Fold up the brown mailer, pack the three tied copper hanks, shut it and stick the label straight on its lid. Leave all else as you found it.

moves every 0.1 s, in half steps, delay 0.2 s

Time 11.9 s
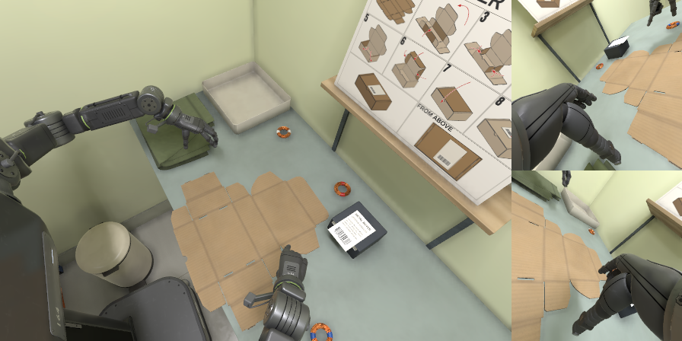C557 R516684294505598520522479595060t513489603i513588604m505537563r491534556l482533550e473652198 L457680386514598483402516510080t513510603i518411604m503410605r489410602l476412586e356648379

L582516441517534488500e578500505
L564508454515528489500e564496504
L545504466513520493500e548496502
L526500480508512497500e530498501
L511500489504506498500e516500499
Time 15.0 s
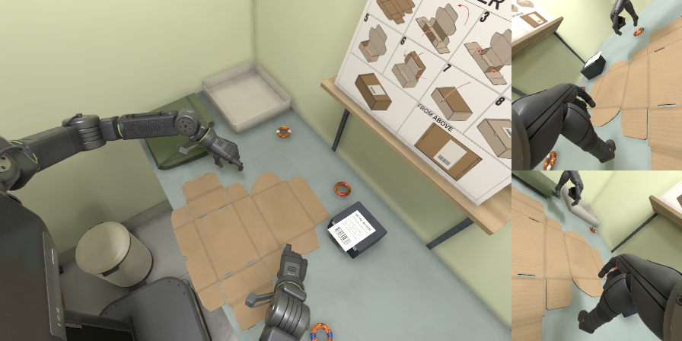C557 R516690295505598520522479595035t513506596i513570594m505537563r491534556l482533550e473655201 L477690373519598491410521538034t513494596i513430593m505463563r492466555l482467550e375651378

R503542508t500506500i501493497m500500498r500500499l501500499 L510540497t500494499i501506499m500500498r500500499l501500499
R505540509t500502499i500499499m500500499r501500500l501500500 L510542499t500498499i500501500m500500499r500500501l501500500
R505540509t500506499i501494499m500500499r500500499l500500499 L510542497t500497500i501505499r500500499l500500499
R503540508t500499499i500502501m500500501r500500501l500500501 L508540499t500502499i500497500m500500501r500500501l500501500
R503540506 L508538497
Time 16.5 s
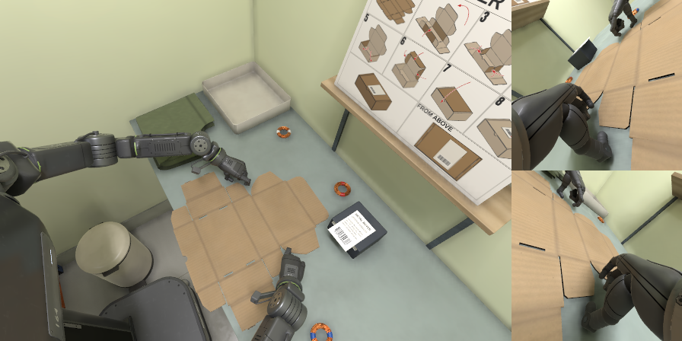C557 R518712299505598520522479595028t513512590i513567592m505537562r492534555l482533551e469661210 L481712372519598492410520538028t512488590i513433591m505463562r492466556l482467550e383659370

R498500504t501499500 L505500490
R495500506 L505500488
R495500508t501499500 L505500486
R493500509 L503500486t502501500
R491498509 L503498488
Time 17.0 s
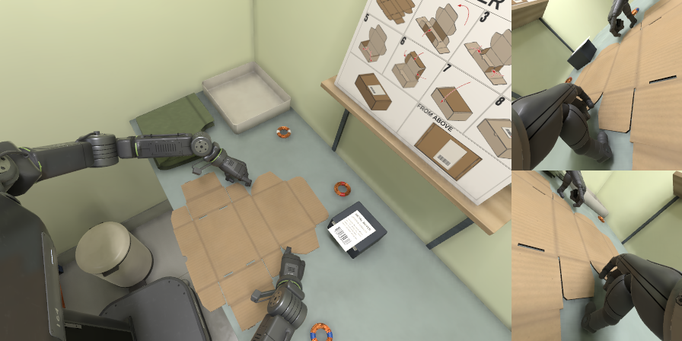C557 R518712300505598520522480595028t513511590i513567592m505537562r492534555l482533551e470661210 L482712371519598492410520538028t512489590i513433591m505463562r492466556l482467550e383659370

R493488507 L503488490
R495476506 L501476492
R493458507t502500500 L503460488
R489448513 L506448482t502499500
R484442525 L511444471
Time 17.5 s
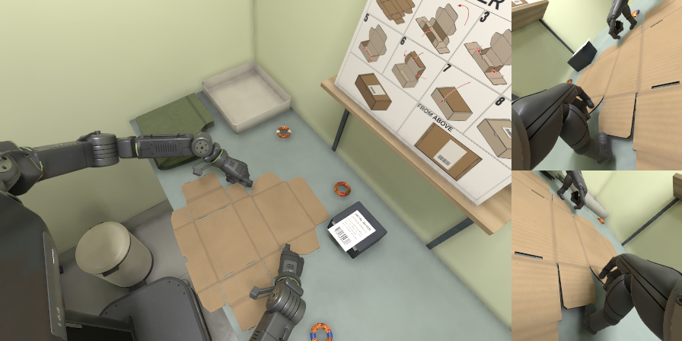C557 R517709302505598520522480595030t512510591i513567592m505537562r492534555l482533551e470661210 L483709369519598492410520538030t512490591i513433591m505463562r492466556l482467550e383658371

R481444534t503502500 L517444463t503498500
R476452544t504502499 L522452454
R474464548t504503499 L524464452t504497499
R478478538 L520480462
Lt504498499
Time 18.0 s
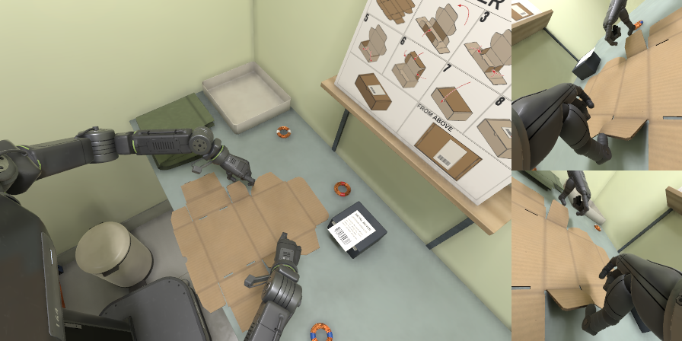C557 R514697308505598520522480595029t512511591i513567592m505537562r492534555l482533551e472659213 L486697362519598492410520538029t511489591i513433591m505463562r492466556l482467550e384656372

Rt503500500
L501502494
Rt501499500 Lt501501500
Lt501502501
Rt500498501 Lt500502501
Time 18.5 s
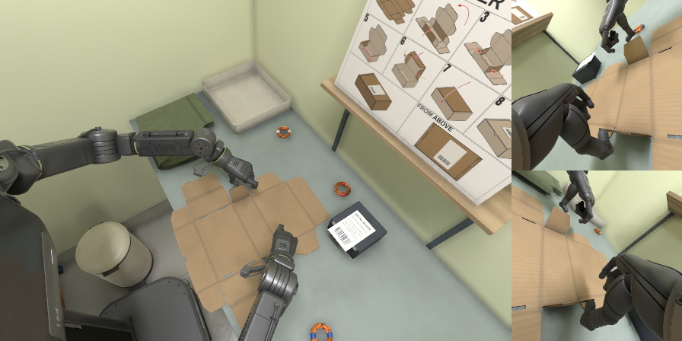C557 R512696311505598520522480595027t514513590i513567592m505537562r492534555l482533551e472659214 L488696360519598492410520538026t515487590i513433591m505463562r492466556l482467550e386656372

R506506480 L487506513t500502501
R517512445 L464512543t500502500
R512516417t501498500 L439516555t500502500
R486512406t500499500 L416512540e421484525
R448510409t499500500 L397510507t499500500e403480523
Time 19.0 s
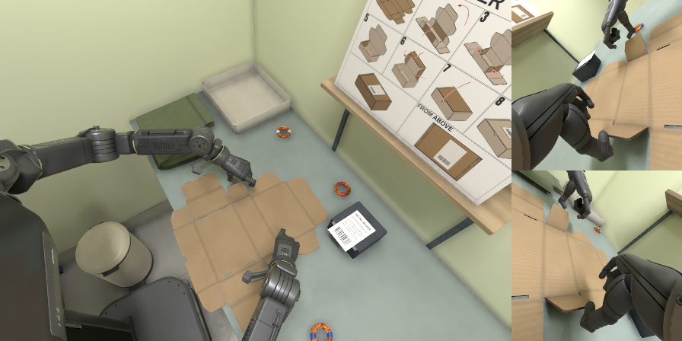C557 R514698304505598520522480595029t514511591i513567592m505537562r492534555l482533551e471659209 L484698365519598491410521538028t514489591i513433591m505463562r492466556l482467550e381656373

R413510418 L382510473
R389512424 L376512450
R378514429 L373514438
R376516432 L375516436
R379518435500500502500 L379518437
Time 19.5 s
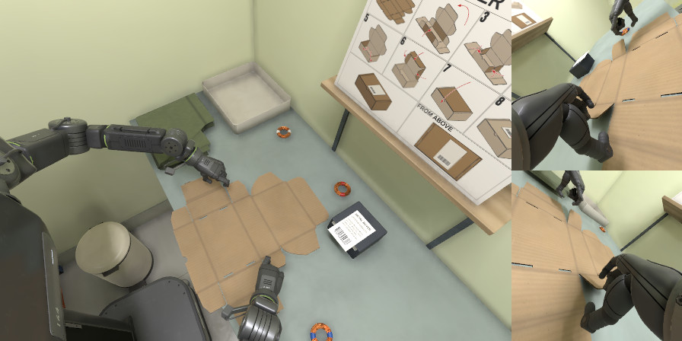C557 R497701287506598520522479595029t513511591i513567592m505537562r492534555l482533551e462659188 L460701361519598492410521538029t513489591i513433591m505463562r492466556l482467550e358650378

R389530444 L391528440
R406546457 L411546444
R430546472 L438546456
R459532486 L466532473
R482514494
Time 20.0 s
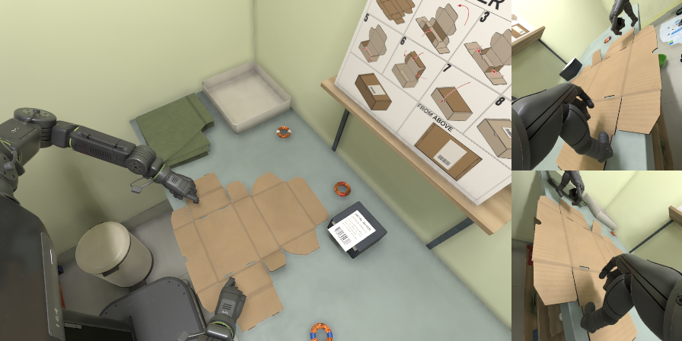C557 R476708277505598520522479595029t513511591i513567592m505537562r492534555l482533551e449659175 L438708350519598492410521538029t513489591i513433591m505463562r492466556l482467550e342643378

hold
L498500498
hold
R498500500 L498500498
R498508502 L500508496
R497514506 L503514492
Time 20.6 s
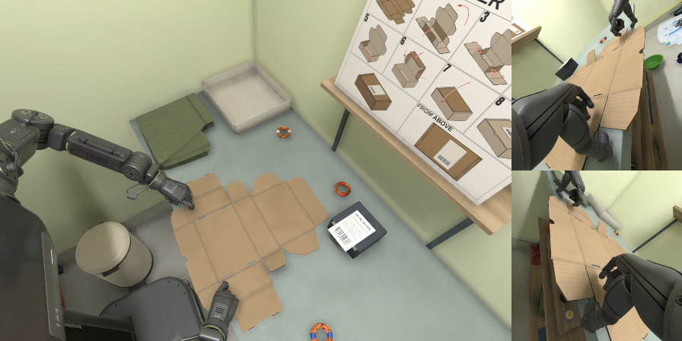C557 R473710276505598520522479595029t513511591i513567592m505537562r492534555l482533551e448659174 L437710349519598492410521538029t513489591i513433591m505463562r492466556l482467550e341643377

R495514508 L505514488
R495508508 L505508488
R493502507 L503502488
R493498507 L503500488
R495486508 L503488492
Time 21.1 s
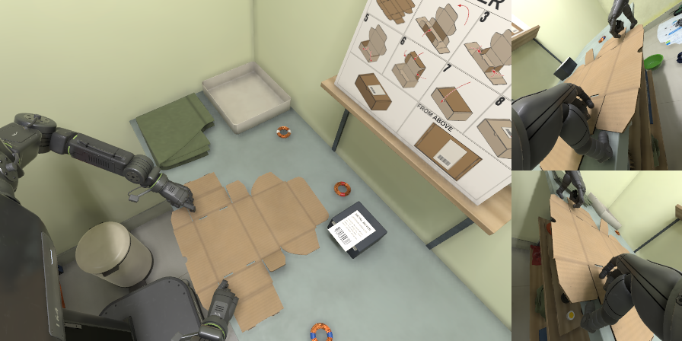C557 R473712278505598520522479595029t513511591i513567592m505537562r492534555l482533551e447661176 L438711347519598492410521538028t513489591i513433591m505463562r492466556l482467550e342646376

R495474506 L503476494
R495458510t500501500 L505460490
R491450513t501501499 L506450482
R486446523t501502499 L511446473t502498499
R479446532 L517446465t503498499
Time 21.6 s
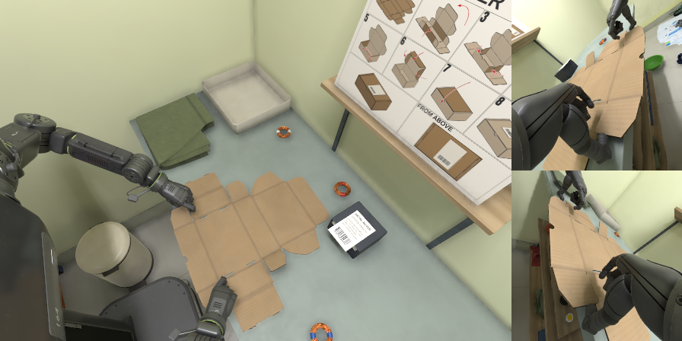C557 R472706279505598520522480595029t510510591i513567592m505537562r492534555l482533551e448661177 L438706345519598492410520538030t511490591i513433591m505463562r492466556l482467550e342645376

R476454542t504502499 L522452456
R476462544 L524460454t501500500
R481474532t501499500 L515474465
L508486481t499501500
hold
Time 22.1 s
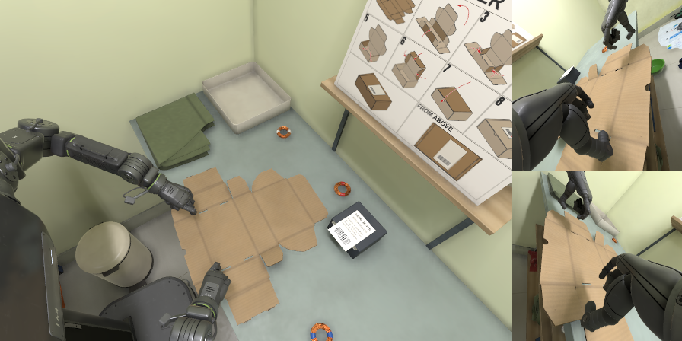C557 R468697287505598520522480595027t514512590i513567592m505537562r492534555l482533551e448666183 L443697337519598492410520538028t514489590i513433591m505463562r492466556l482467550e344650374

hold
hold
R508518479500502500500 L485512533500502500500
R518534461500506500500 L474526568500504500500
R518546455 L466538589500506500500
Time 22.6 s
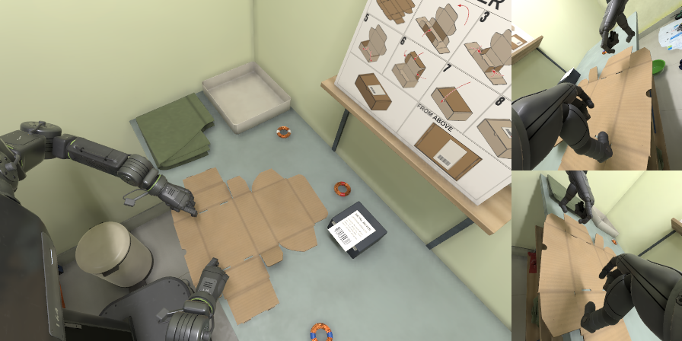C557 R468697287505598520522479595028t513511590i513567592m505537562r492534555l482533551e448666183 L443697338519598492410521539028t513489590i513433591m505463562r492466556l482467550e344650374

R515550463500504500500 L468542589
R510552477 L476552568
R505550486500502500500 L484558543
R501534492 L492544519
R498518496 L495524506
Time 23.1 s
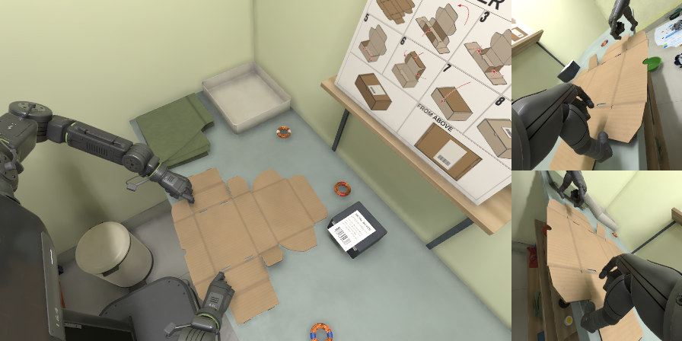C557 R471708281505598520525479595028t513511590i513567592m505537562r492534555l482533551e446663178 L437707353519598491411521541028t513489590i513433591m505463562r492466556l482467550e342639380

hold
hold
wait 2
R496504502 L498504496
R491508505 L499508492500502500500
R489508509 L501508490
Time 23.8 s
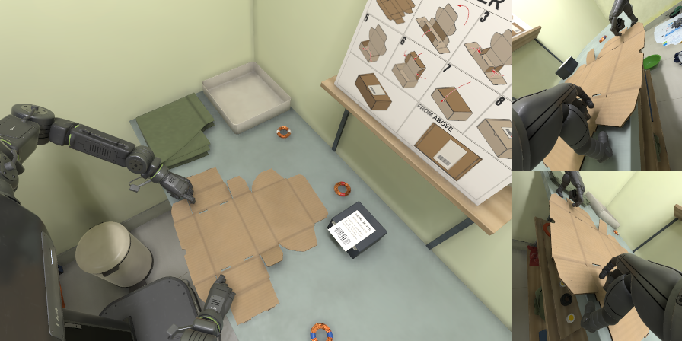C557 R471710281505598520525479595028t513511590i513567592m505537562r492534555l482533551e445664178 L437710354519598491411521541028t513489590i513433591m505463562r492466556l482467550e343641379

R491504509 L503504488
R493502509 L505500488
R495498510 L503498488
R495490508 L503490490
R498482504 L501482492
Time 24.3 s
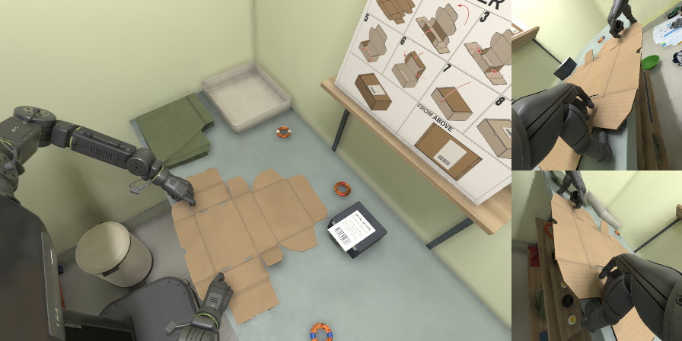C557 R469712283505598520525480595028t513511590i513567592m505537562r492534555l482533551e444666180 L437711352518598491411521542028t513489590i513433591m505463562r492466556l482467550e343643378

R498474502 L501474492
R496470504 L501470492
R493470507 L503470490
R493472507 L505470488
R495480506 L503478492
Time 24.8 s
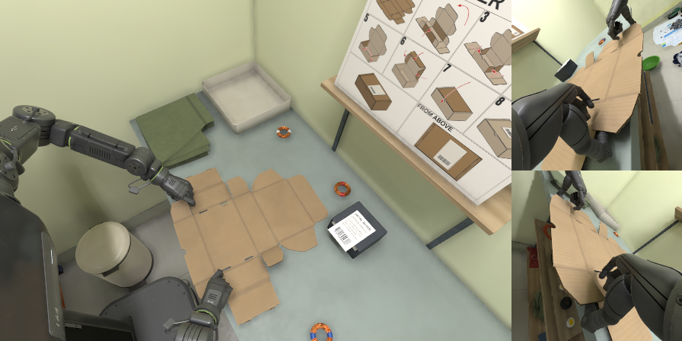C557 R469707284505598520525480595029t513511590i513567592m505537562r492534555l482533551e444666181 L438707351518598491411520542028t513489590i513433591m505463562r492466556l482467550e343641379

Rt499500500 Lt501500500
R498494500
hold
hold
hold
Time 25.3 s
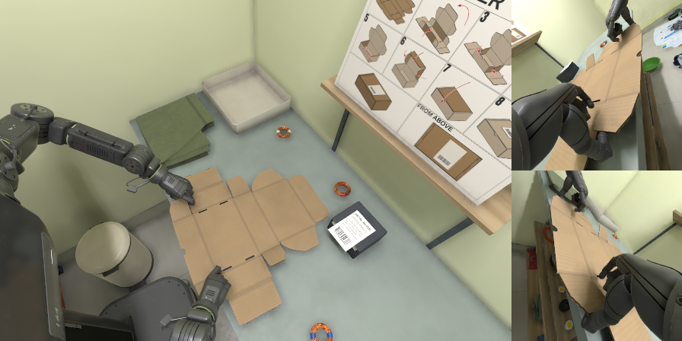C557 R468704285505598520525479594029t512511591i513567592m505537562r492534555l482533551e445666181 L438704350518598491411521542029t513489591i513433591m505463562r492466556l482467550e343640379

R497500506t501501500 L500498496
R495502512 L503496492
R495502516 L505494492
R495500516 L503492492
R493500515t501500500 L503492492t500499500
R493500513 L501492492
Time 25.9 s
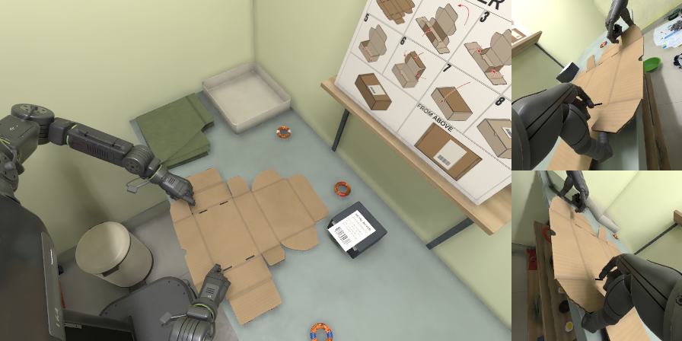C557 R468705287505598520525480595028t512511591i513567592m505537562r492534555l482533551e445668184 L439704349518598491411521542029t513489591i513433591m505463562r492466556l482467550e343641379

R493500509 L501494494
hold
Lt501500500
hold
hold
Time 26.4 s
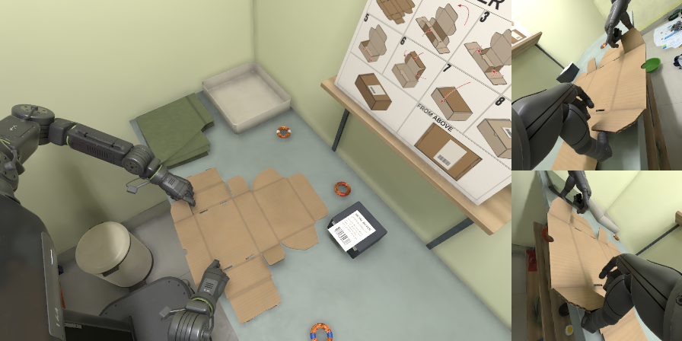C557 R467705289505598520525479595028t513511591i513567592m505537562r492534555l482533551e444669186 L439703349518598491411521542028t512489591i513433591m505463562r492466556l482467550e343641379

R496492504 L503490490
R493488509t501500499 L508482483t502500500
R491484515 L510478477
R490482517 L511478473
R490482517 L513482469
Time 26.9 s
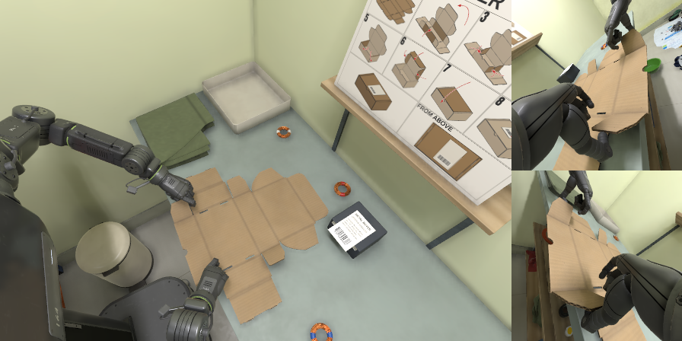C557 R466703291505598520525480595028t513511590i513567592m505537562r492534555l482533551e444670187 L440700347518598491411521542028t513489591i513433591m505463562r492466556l482467550e343642379

R490484517 L513486469
R493490511 L510492477
Lt500500499
L501498494
hold
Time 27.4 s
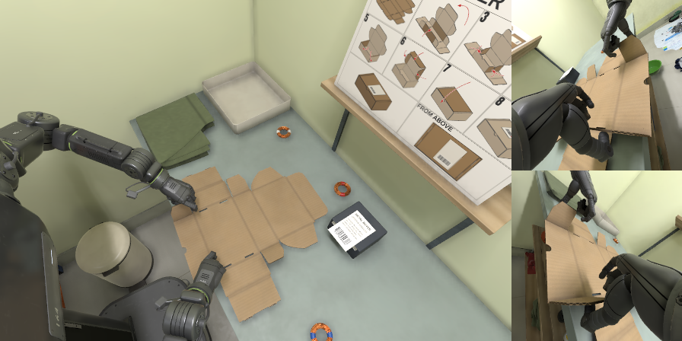C557 R465701294505598520525479595028t514511590i513567592m505537562r492534555l482533551e444672190 L443698342518598491411520542028t514489591i513433591m505463562r492466556l482467550e345646377

Lt499500500
Rt499500500
R512498479 L496498504
R537492447500498500500 L491500515
R563494446500496500500 L486502525502498500500
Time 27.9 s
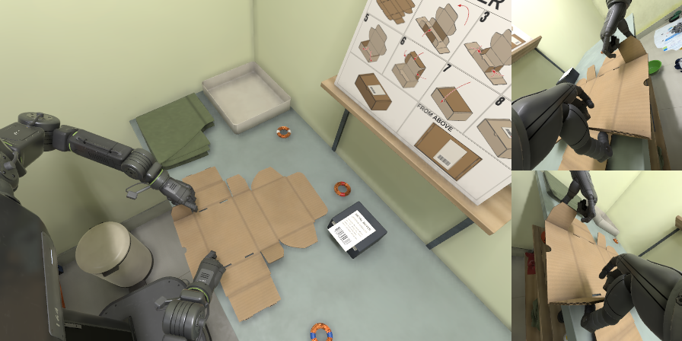C557 R465701293505598520525479595028t513511590i513567592m505537562r492534555l482533551e444671190 L442698342518598491411521542028t513489590i513433591m505463562r492466556l482467550e345646377

R582504481 L483502531
R590518530 L483502533500498500500
R588532568 L483502537500498500500
R572542573 L483504537
R544554550 L483502535500498498500
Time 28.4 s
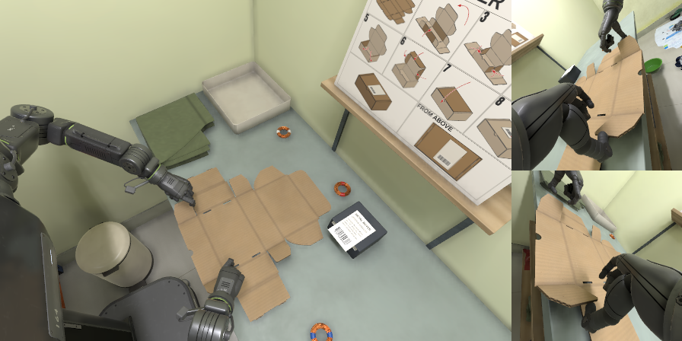C557 R481703292504598520524480595028t513511590i513567592m505537562r492534555l482533551e454666190 L440699348518598491411520541028t513489590i513433591m505463562r492466556l482467550e343639380

R518550524 L485502527
R503532506
hold
R498504498 L498498500
hold
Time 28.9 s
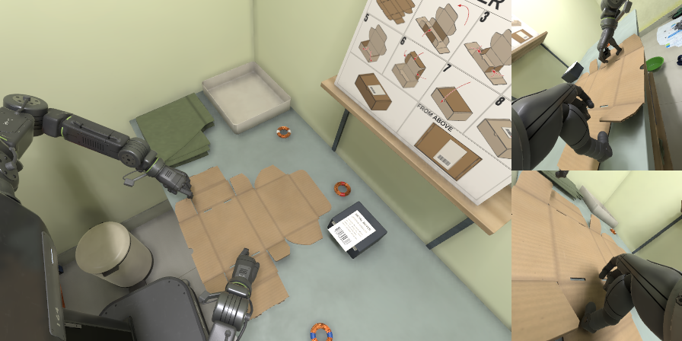C557 R487711299505598520524480595028t513511590i513567592m505537562r492534555l482533551e456669198 L437699353519598491411521540028t513489590i513433591m505463562r492466556l482467550e341634382

hold
Rt501499500 L512536499500496500500
L524568496500492500500
L532570481
L531542465
L526496452499498494500
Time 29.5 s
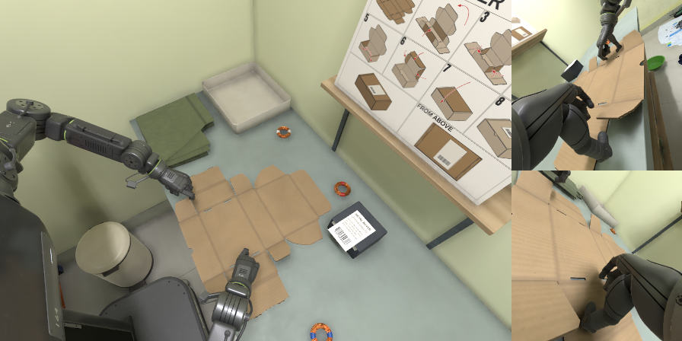C557 R487711299505598520524480595028t513511590i513567592m505537562r492534555l482533551e456669198 L440706353520598492410521538028t513489590i513433591m505463562r492466556l482467550e343643378

L525460450495500484500
L527442442490500473500
L532444435487500467500e491534471
L537470425488500475500
L539498423
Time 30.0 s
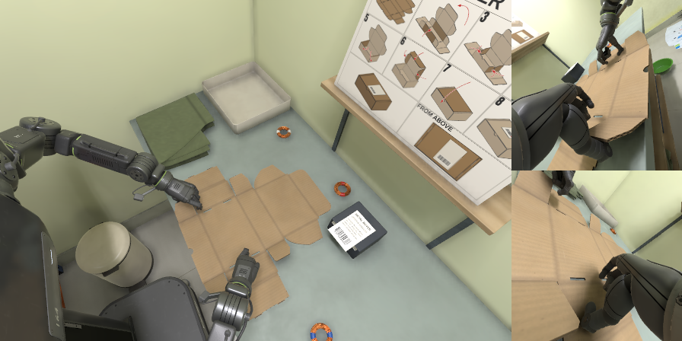C557 R487711299505598520524480595028t513511590i513567592m505537562r492534555l482533551e456669198 L446703343529595488412531536028t513489590i513433591m505463562r492466556l482467550e344650374

L537526429500500498500t501500500
Rt502499501 L532540441502500504500
L520534462
L507516485t501500500
L488482517502500504500
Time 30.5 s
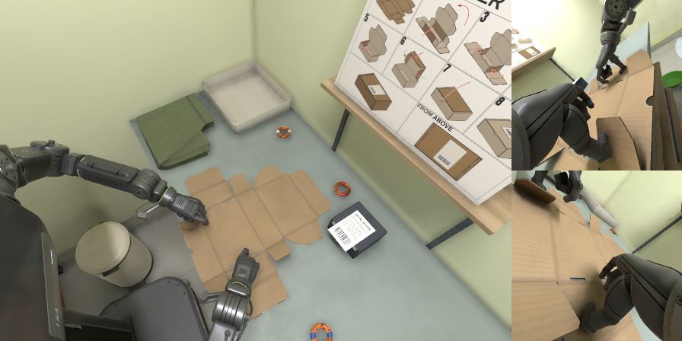C557 R487711299505598520524480595028t513511591i513567592m505537562r492534555l482533551e456669198 L453705329535592485414538535029t513489591i513433591m505463563r492466556l482467550e348664362

Rt501499500 L476456546503500506500
Rt500499500 L465456573503500506500
L468474591503500506500
Rt501499500 L501492602503500506500
L540502608503500508500e546468542
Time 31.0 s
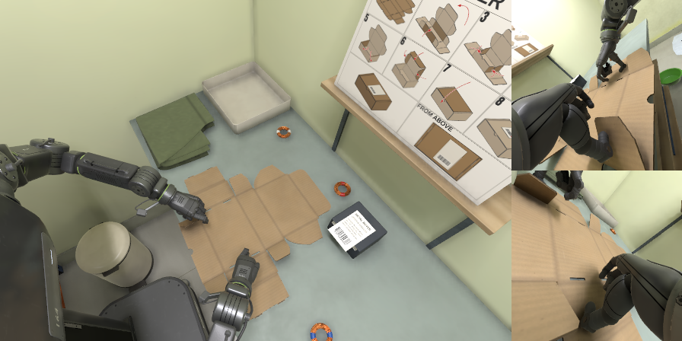C557 R487711299505598520524480595028t513511591i513567592m505537562r492534555l482533551e456669198 L450700336532594487413534536029t513489591i513433591m505463563r492466556l482467550e345655371

L570504609505500512500
L584504608505500512500
L589504605507500513500
L591508603507498513500
L598514591
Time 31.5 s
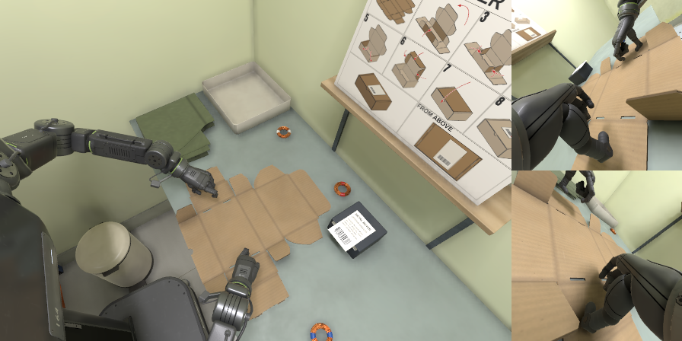C557 R487711299505598520524480595028t513511590i513567592m505537562r492534555l482533551e456669198 L461701359525596489411527537029t513489591i513433591m505463563r492466556l482467550e359652377

L601522578503498506500
L594534551
L578544523
L557534489502500500500
L541514464502500498500
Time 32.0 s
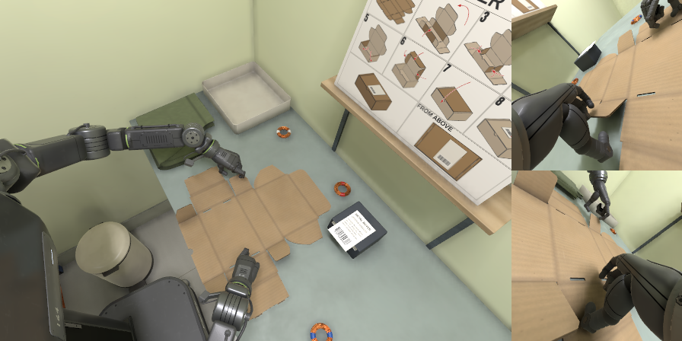C557 R487711299505598520524480595028t513511590i513567592m505537562r492534555l482533551e456669198 L481706376519598491409521537029t513489591i513433591m505463563r492466556l482467550e383656372

L531478451499500488500
L527450446494500477500
L528442438489500471500
L532452431487500471500
L537480425492500479500
